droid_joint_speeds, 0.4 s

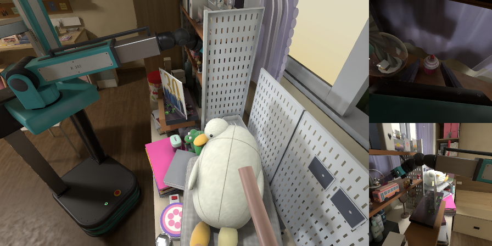R joints -45 98 158 22 -40 -25, 637 682 1149, 43 76 -48, 87 -49 0, 68. Torso joints 665. Camera 1063 -222 1565, -46 59 -66, 81 59 -4

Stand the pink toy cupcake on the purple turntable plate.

[-0.01, -0.02, 0.018, 0.00, 0.03, 0.00, 0.78, 0.000]
